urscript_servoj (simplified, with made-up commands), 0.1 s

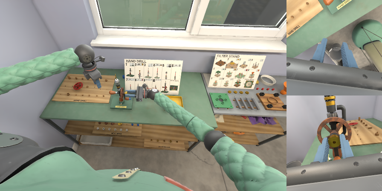R joints 37 8 -66 66 -44 50 -110, 689 296 146, -20 98 0, 97 20 10, 26. L joints 29 72 -39 126 72 -92 11, 570 426 337, 0 0 -100, -56 -83 0, 34. Torso joints 905. Base. Camera 135 26 897, 59 15 -79, 25 -97 0
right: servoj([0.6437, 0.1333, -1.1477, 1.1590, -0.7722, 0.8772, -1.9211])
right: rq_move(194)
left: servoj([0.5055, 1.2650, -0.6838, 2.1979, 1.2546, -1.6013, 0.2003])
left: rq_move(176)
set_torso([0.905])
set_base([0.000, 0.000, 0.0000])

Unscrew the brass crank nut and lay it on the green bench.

right: servoj([0.6380, 0.1310, -1.1391, 1.1563, -0.7798, 0.8839, -2.0296])
right: rq_move(159)
set_base([0.000, 0.000, -0.0003])
